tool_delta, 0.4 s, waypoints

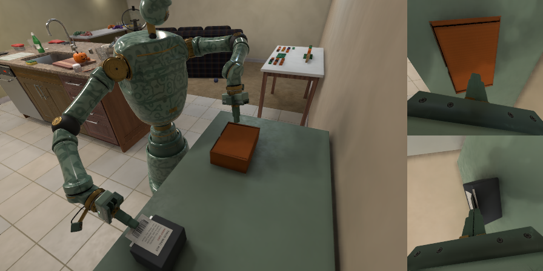R -235 548 297, 85 35 -40, -32 94 14, 0. L 127 471 733, 9 95 -30, 72 -27 -64, 0. Base. Camera 638, -3 60 80, 100 5 0

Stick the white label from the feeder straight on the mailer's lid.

R500494499500500500500 L500500500 B500500500
